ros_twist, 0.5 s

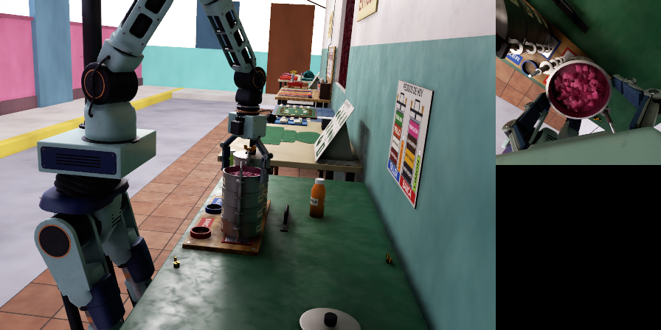R 377 114 186, -1 1 -100, 82 -57 -1, 138. Base. Camera 540 -1150 548, -12 96 -25, 99 13 5

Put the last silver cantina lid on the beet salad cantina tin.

twist: {linear: {x: 0.005, y: -0.003, z: 0.101}, angular: {x: 0.00, y: 0.00, z: 0.00}}
gripper: {position: 0.138}
cmd_vel: {linear: {x: 0.000, y: 0.000}, angular: {z: 0.000}}
